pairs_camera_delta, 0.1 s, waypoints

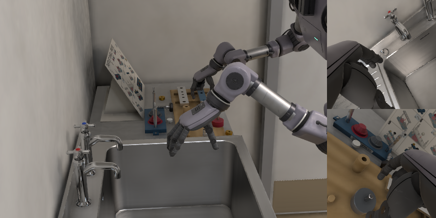R 172 -61 2233, 2 92 40, -100 2 0, 41, tips 15 8 124, 24 84 126, 5 43 74, -11 40 66, -27 38 59. L 81 101 1339, 3 92 40, 100 -4 3, 96, tips 15 12 123, 26 -105 124, 5 -106 125, -16 -106 122, -40 -102 103. Base. Camera 923, -3 -92 -40

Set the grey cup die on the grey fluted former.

R: position x=+0 y=-2 z=+1 rotation rx=+0.2 ry=+0.0 rz=+0.0 grip=+1 thumb thumb_x=+0 thumb_y=+0 thumb_z=+0 index index_x=+0 index_y=+0 index_z=+0 middle middle_x=+0 middle_y=+0 middle_z=+0 ring ring_x=+0 ring_y=+0 ring_z=+0 little little_x=+0 little_y=+1 little_z=+0 | L: position x=+0 y=+0 z=+0 | base forward=+1 left=+0 turn_left=+0.0
